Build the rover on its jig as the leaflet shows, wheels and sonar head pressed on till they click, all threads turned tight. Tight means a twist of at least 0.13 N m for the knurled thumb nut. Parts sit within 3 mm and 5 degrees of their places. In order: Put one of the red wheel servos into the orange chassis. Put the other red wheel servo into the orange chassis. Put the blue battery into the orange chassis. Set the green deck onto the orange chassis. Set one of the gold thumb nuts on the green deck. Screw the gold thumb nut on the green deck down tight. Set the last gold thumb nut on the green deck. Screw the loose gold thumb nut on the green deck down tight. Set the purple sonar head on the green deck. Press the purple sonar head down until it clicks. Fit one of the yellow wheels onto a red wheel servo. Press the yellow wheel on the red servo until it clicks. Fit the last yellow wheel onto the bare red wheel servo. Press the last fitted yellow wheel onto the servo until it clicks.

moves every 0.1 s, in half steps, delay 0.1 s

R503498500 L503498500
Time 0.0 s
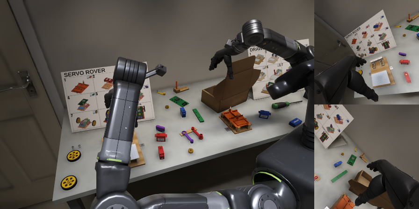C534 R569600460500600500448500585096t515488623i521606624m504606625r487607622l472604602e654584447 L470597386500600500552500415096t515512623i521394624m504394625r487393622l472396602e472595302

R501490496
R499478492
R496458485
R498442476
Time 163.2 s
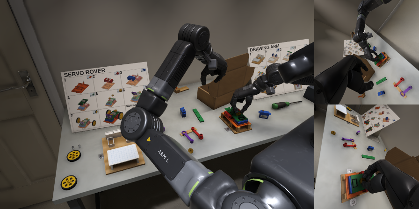C534 R592641441501600499403501525007t515536625i523558625m507558625r490540566l479539559e686590407 L546588419492595529404500472022t515479624i516428625m506456574r490460566l478461559e484590360

R498496499502406501500
R500498497500398500500
R498498499500390500500
R497504498499406502500
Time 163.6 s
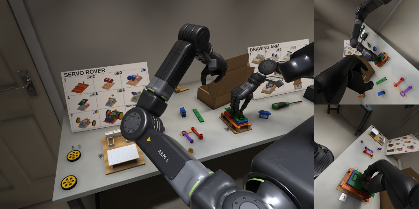C534 R592640441501600500410501456007t515536625i523558625m507558625r490540566l479539559e677588415 L546588419492595529404500472022t515479624i516428625m506456574r490460566l478461559e484590360

R497518498499446502500
R501524496500502500500
R502514497501562498500
R505512496501598498500
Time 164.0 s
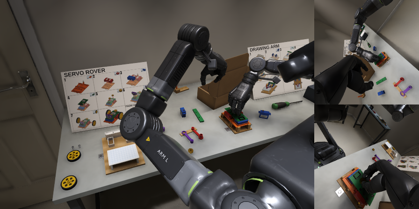C534 R591642441500600500413500451007t514535625i523558625m506556624r490540566l479539559e676589416 L546588419492595529404500472022t515479624i516428625m506456574r490460566l478461559e484590360

R504512498500604500500m500502502
R502512497500598500500
R502512494498592499500t502500500
R502512494498590499500m500502503
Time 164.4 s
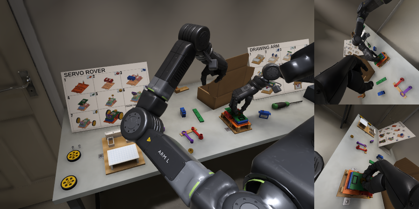C534 R591642441500600501401500517007t513536624i523558625m506557624r490540566l479539559e686591407 L546588419492595529404500472022t515479624i516428625m506456574r490460566l478461559e484590360

R502514494498588499500m500503503
R502514494498588499500t504500500
R502514494498588499500e485492516 Le499500502
R504514495498590499500t503500500e470484530
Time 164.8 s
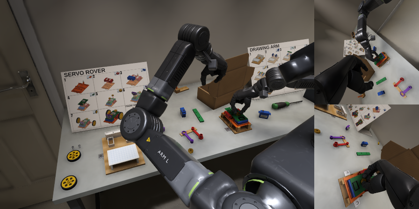C534 R591642441500600500428500569007t515536624i523558625m507558624r490540566l479539559e686590407 L546588418492595529404500472022t515479624i516428625m506456574r490460566l478461559e484590360

R504514495498596499500m499502503e449478547
R501512496500604500500e427474563
R497510498500610500500t501498501
R497510498500616500500t502497501i500499500m500497499
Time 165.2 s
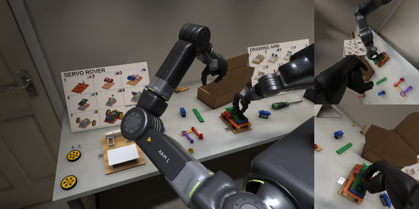C534 R592643441500600500490500600006t514538623i524558625m506561628r490540566l479539559e673585418 L547588419492595529404500472022t515479624i516428625m506456574r490460566l478461559e484590360

R497510498500620500500t503496502
R495510496501616498500t505495502m500496498e381476551
R495508496501580498500t507495503e420476530
R498508496501536498500t508493503i500501501m500496498e462484511
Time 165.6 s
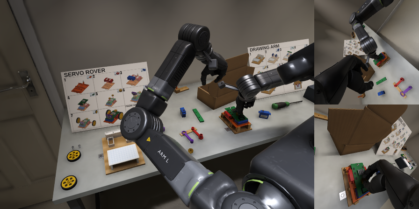C534 R591643441500600500559500581004t511539623i524557625m506561627r490540566l479539559e652581428 L546587419492595529404500472022t515479624i516428625m506456574r490460566l478461559e484590360

Rt508493503i500502501m501495498
R498510496t509492502m501496497
Rt508492502m500496498
R495504496t508491502
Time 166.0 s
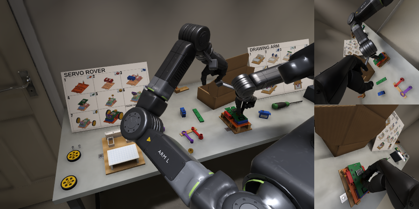C534 R592643441501600500562500579004t513539624i524557626m507559626r490540566l479539559e652580428 L547588419492595529404500472022t515479624i516428625m506456574r490460566l478461559e484590360

R494490498t509491502i501502500m500496498e497480498
R495482496502480501500t507491502e514474491
R495484496503436502500m500496498e554484475
R499492494500400503500t495503499i500499500e597516461
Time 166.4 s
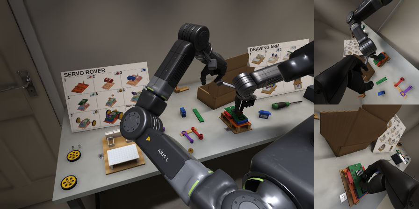C534 R591641441500600500546500589013t522530626i524559626m507555624r490540566l479539559e655577426 L546588419492595529404500472022t515479624i516428625m506456574r490460566l478461559e483590360

R504496495499382502500t494506499m500502501e621536443
R504494498502382501500i499499500
R501496498502388501500t498503499
R498496499502394501500
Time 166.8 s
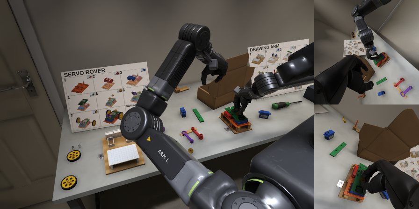C534 R592641440501600499468501595007t516535625i524558626m507557625r490540566l479539559e678584414 L547588419492595529404500472022t515479624i516428625m506456574r490460566l478461559e484590360

R498496499500402503500
R498498499500408503500t499500500
R501498498500412503500
R500496500500414503500
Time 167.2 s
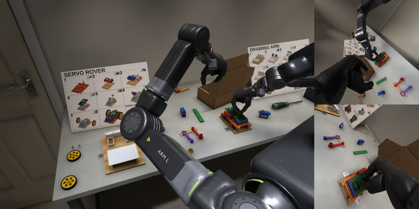C534 R591641440501600500416501555007t515536624i523558626m507557625r490540566l479539559e687589406 L546588419492595529404500472022t515479624i516428625m506456574r490460566l478461559e483590360

R500496500500416503500e498496506
R498496499502412501500
R498496499500410500500
R498498499500406500500
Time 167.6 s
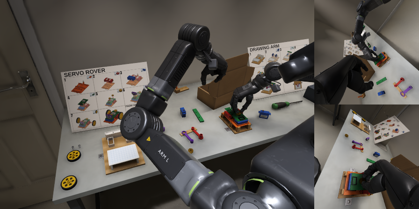C534 R592640441501600500400501497007t515536624i523558626m507557625r490540566l479539559e684588409 L546588419492595529404500472022t515479624i516428625m506456574r490460566l478461559e483590360

R498498499500398500500
R498500499500394500500e431486555
R498512496499428502500
R498522496502478501500
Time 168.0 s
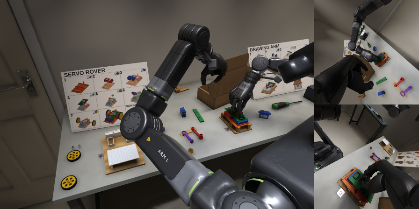C534 R591641441500600500422500438007t515536624i523558626m507557625r490540566l479539559e672586419 L546588419492595529404500472022t515479624i516428625m506456574r490460566l478461559e483590360

R501520496500540500500
R504512498501588498500m500502502
R504512498501606498500
R504512498500602500500t503500500
